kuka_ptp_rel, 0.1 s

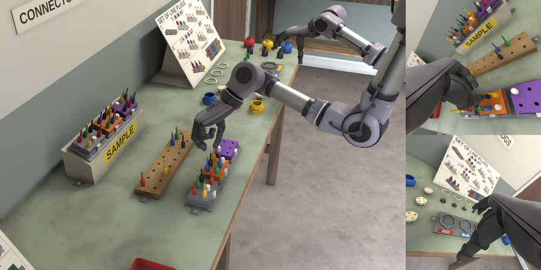R joints 0 -10 110 -11 -60 2, 514 -233 142, 23 0 -97, 97 -10 23, 96, tips 15 -12 123, 26 105 124, 5 106 125, -16 106 122, -40 102 103. L joints 4 4 99 -26 -79 32, 458 381 99, -15 16 -98, -81 -59 3, 16, tips 15 -31 124, 22 -62 125, 5 -62 125, -11 -40 65, -27 -38 59. Torso joints 547. Base. Camera -78 1185 786, 47 -68 -56, -82 -57 0

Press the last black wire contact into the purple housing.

L: PTP_REL {A1 1.12, A2 1.02, A3 -0.34, A4 4.43, A5 -0.37, A6 -5.85}
L: GRIP(16.1)
